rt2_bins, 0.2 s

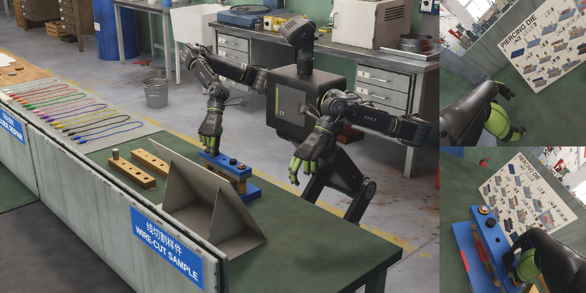R 440 -47 144, 0 0 -100, 85 53 0, 16, tips 14 25 124, 15 67 125, 7 45 62, -10 43 56, -22 42 51. L 439 395 210, 0 0 -100, -100 -1 0, 68, tips 15 -5 124, 24 -88 126, 6 -89 125, -10 -40 66, -21 -39 59. Base. Camera 1504 1344 939, -56 -72 -41, -78 63 -3

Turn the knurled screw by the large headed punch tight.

0 128 128 128 128 130 187 217 128 128 128 128 128 128 128 128 128 128 128 128 128 128 128 128 128 128 128 128 128 75 128 128 128 128 128 128 128 128 128 128 128 128 128 128 128 128 128 128
